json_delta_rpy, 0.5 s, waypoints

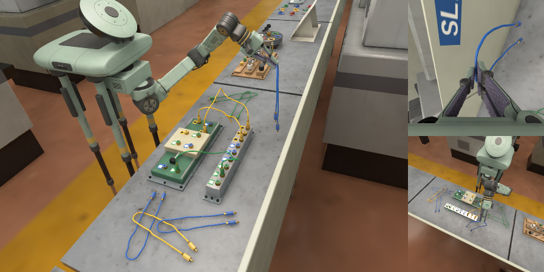R 837 135 378, 75 17 -65, -63 -16 -76, 4. Base. Camera 1076 -946 893, -38 68 -63, 90 42 -9

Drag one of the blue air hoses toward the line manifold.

{"arm": {"position": {"x": 27.9, "y": -3.0, "z": -95.2}, "rotation": {"roll": -4.1, "pitch": 12.1, "yaw": 0.2}, "grip": 0.00}, "base": {"forward": -0.2, "left": -0.2, "turn_left": 0.0}}
